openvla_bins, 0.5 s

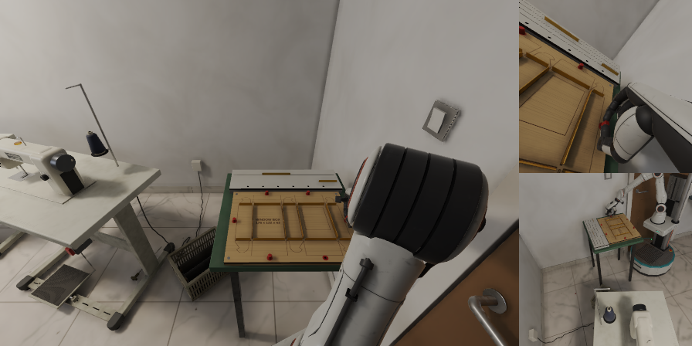R 345 184 851, 0 81 59, 17 -58 80, 0, tips 23 52 154, 27 81 156, 9 64 90, -14 61 80, -31 59 72. Base. Head -23 36. Camera 1473, 0 -81 -59

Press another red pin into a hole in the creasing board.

128 135 133 128 128 128 0 128 128 128 128 128 128 128 128 128 128 128 128 128 128 128 128 128 128 128 128
